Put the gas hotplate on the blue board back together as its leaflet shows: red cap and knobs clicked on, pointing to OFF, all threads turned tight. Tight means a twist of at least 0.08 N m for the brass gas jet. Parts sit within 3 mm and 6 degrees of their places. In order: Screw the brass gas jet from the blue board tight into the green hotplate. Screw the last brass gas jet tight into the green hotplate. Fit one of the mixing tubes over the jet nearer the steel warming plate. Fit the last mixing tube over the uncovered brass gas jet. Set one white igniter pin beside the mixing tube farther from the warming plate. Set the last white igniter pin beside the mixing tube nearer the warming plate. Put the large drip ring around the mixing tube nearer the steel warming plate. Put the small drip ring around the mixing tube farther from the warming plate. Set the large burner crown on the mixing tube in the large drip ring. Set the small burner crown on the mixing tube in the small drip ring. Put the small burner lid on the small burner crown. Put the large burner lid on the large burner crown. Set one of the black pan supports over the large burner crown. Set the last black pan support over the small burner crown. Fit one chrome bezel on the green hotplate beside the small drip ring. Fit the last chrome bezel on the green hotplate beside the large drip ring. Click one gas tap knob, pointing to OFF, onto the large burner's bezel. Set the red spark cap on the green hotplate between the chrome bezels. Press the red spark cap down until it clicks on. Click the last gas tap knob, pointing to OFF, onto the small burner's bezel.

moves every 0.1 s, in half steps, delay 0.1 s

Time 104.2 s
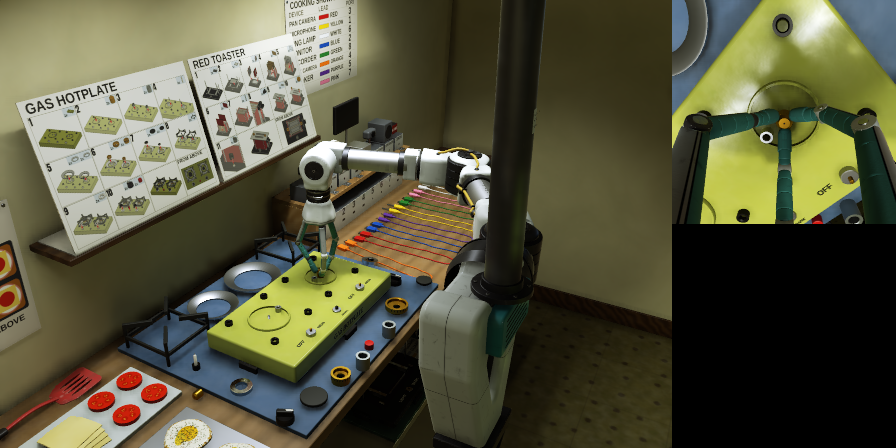C526 R487706600500600500587500451014t500487700i512506699m489507700e575634587

R498496496502654501500t500507497
R498496496502640501500i489498497m508490496e497498501
R501498496500618500500m509492496
R501496496500580500500t500505499i488501497m508493497
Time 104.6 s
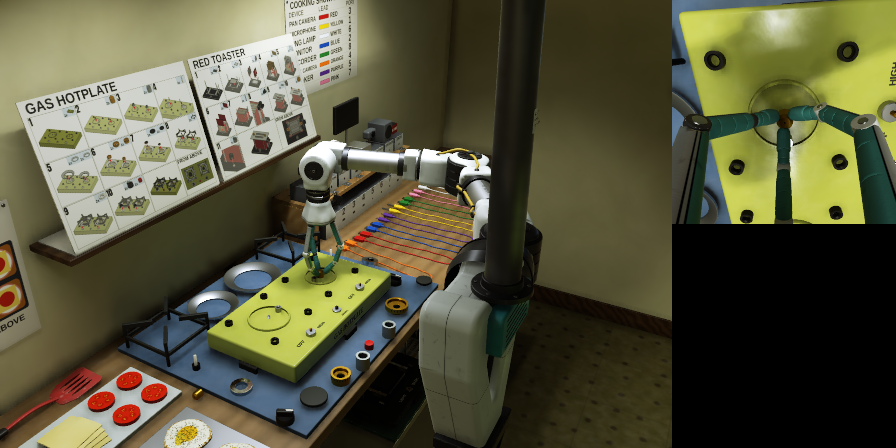C526 R487706600500600500526500403013t500488699i514504700m488504700e575634587

Ri486501496m509494496
Rt500506499
R501498496i486501496
Rm509494497
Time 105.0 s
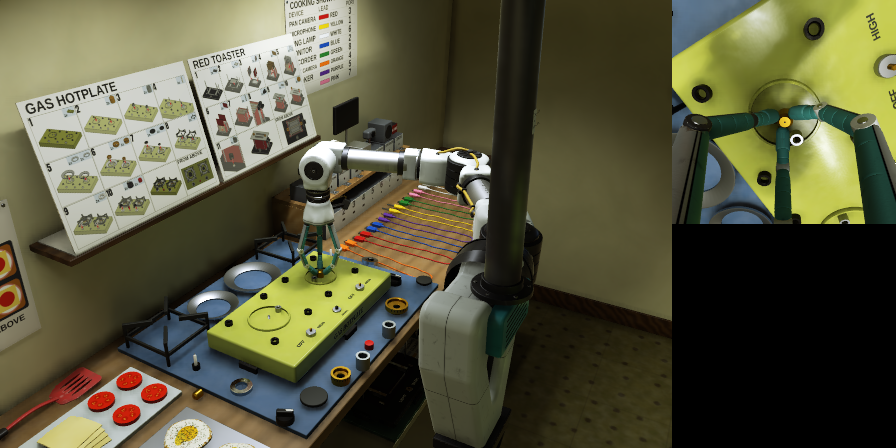C526 R487705600500600500500500400013t500488699i514504700m489505700e575634587

hold
Rt500504499i490500497m507496498
Rt500501499i496500499m502499499
Rt500499500i501500500m499500500
Rt500499500i501501500m499501500
Rt500499500i501502500m498501500
Rt500498500i502502500m498501500
Rt500497500i503502500m497502500
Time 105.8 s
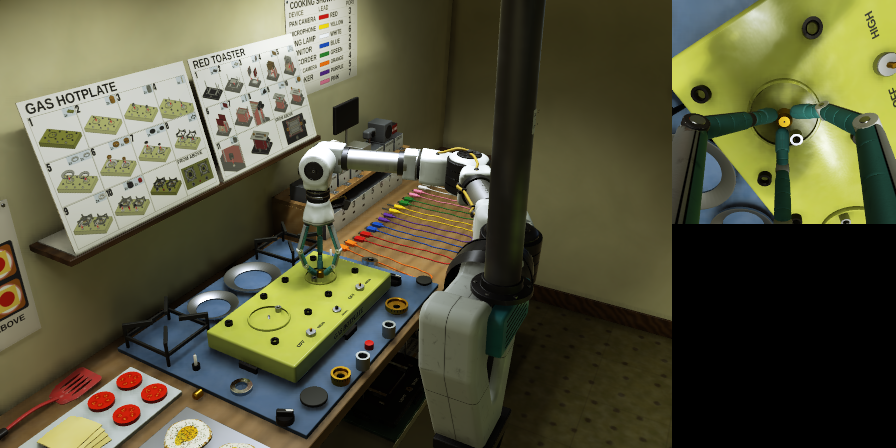C526 R487706600500600500499500400019t500485700i516506700m486506700e575634587

Rt500497500i502501500
Ri500501500m498502500
Ri499501500m500502500
Ri498501500
R501502498
R502506497t500503500i496499500m504498500
